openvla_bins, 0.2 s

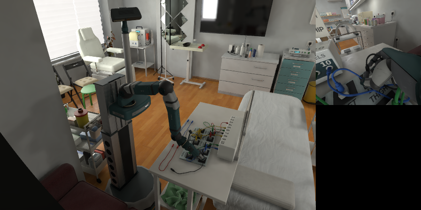R 317 356 1417, 74 48 48, 24 47 -85, 11, tips 18 28 107, 18 66 108, 6 43 74. Base. Camera 1915, -3 -87 -49

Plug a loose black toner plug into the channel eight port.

128 128 128 129 128 129 30 128 128 128 128 128 128 128 128 128 128 128 128
